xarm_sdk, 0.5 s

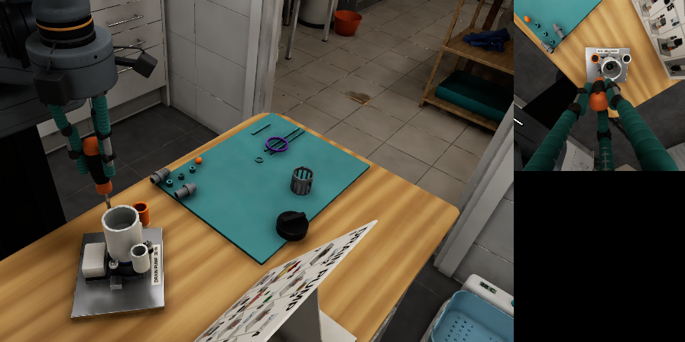R 390 54 234, 2 1 -100, 99 10 2, 31. Base. Camera 880 -180 672, -47 60 -65, 74 67 8
arm.set_servo_cartesian([389.8, 53.6, 234.0, 178.6, -0.7, 95.6])
arm.set_gripper_position(205)
base.move(0.0, 0.0, 0.0)

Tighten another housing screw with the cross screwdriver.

arm.set_servo_cartesian([391.4, 56.1, 232.0, 179.2, -0.7, 29.6])
arm.set_gripper_position(122)
